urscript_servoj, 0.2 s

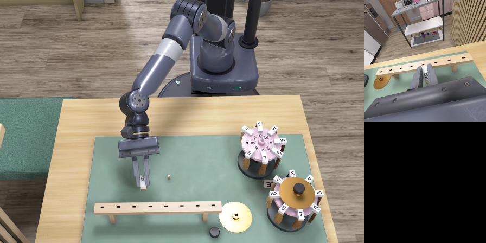R joints 29 50 49 51 41 116, 762 -263 143, 85 11 -52, 13 -99 0, 14. Torso joints 268. Base. Camera 1304 -160 1144, -60 1 -80, 1 100 0
servoj([0.5102, 0.8711, 0.8497, 0.8854, 0.7135, 2.0279])
rq_move(223)
set_torso([0.268])
set_base([0.000, 0.000, 0.0000])

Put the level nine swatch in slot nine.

servoj([0.5174, 0.8368, 0.8977, 0.9698, 0.8333, 1.8753])
rq_move(234)
set_base([0.000, 0.000, -0.0001])
